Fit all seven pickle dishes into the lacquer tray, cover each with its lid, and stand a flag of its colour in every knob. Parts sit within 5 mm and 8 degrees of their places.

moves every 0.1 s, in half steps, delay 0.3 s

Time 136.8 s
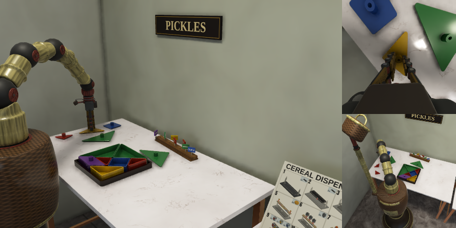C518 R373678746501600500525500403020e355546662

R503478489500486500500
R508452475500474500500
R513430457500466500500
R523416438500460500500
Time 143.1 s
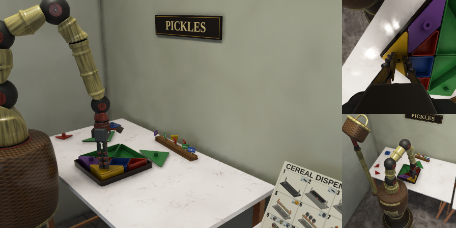C518 R423667593499600499508501600020e390500581

hold
hold
hold
hold
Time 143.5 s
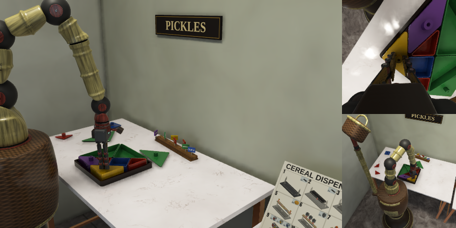C518 R423668593499600499508501600020e391500581

hold
hold
hold
hold
hold
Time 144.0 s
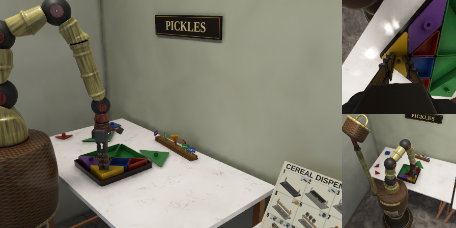C518 R423668593499600499508501600037e391501582

hold
R498488501
R498478499
R498464499
R498458501500500500503
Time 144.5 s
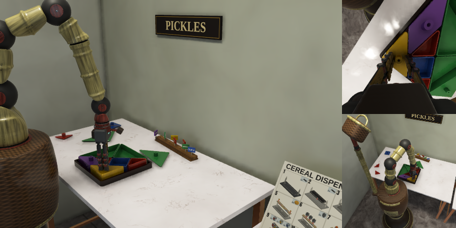C518 R423668593499600499508501600036e391501582

R497468503
R494484510
R490494532
R485496560
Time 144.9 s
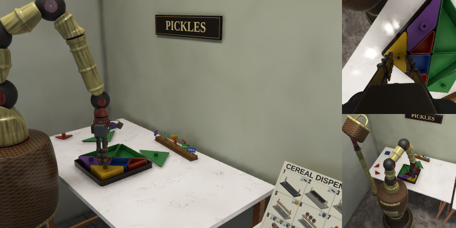C518 R423661593499600499508501600036e386496580

R477498585
R472498603
R472498611502500499500
R471496614
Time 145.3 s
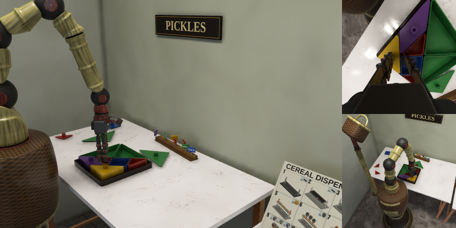C518 R421660602499600499508501600039e384495584

R470496612
R473496613
R473498613
R473498613504498499500
